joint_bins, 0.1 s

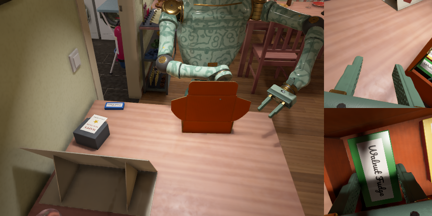R joints 60 15 -71 87 82 -112 107, 498 -53 62, 18 -2 -98, -12 -99 0, 54. L joints 99 35 -125 76 2 24 74, 626 110 173, 40 -77 -51, -89 -46 0, 46. Torso joints 352. Base. Camera 1371 -395 826, -78 6 -63, 8 100 -1

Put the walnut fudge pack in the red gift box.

125 126 127 122 121 136 122 120 128 128 128 128 128 128 128 108 128 128 128 128
